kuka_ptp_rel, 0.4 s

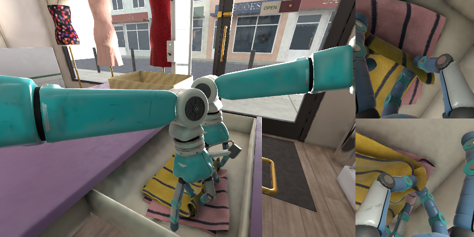R joints 63 30 -73 67 76 -88 -166, 479 -198 732, -20 -13 -97, -80 -55 24, 0, tips 0 -6 120, 75 0 122, 0 6 120, -83 0 119. L joints 67 -5 -72 54 73 -77 102, 382 -111 731, -19 -13 -97, -80 -55 23, 0, tips 0 7 121, 76 0 122, 0 -6 120, -75 0 122. Torso joints 420. Base. Head -12 26. Camera 167 -19 1044, 88 -19 -44, -21 -98 0

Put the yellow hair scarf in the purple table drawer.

R: PTP_REL {A1 0.08, A2 -2.12, A3 -1.14, A4 -3.87, A5 0.14, A6 -1.14, A7 -2.70}
L: PTP_REL {A1 -1.31, A2 -1.69, A3 1.08, A4 -3.78, A5 1.31, A6 1.21, A7 -2.10}
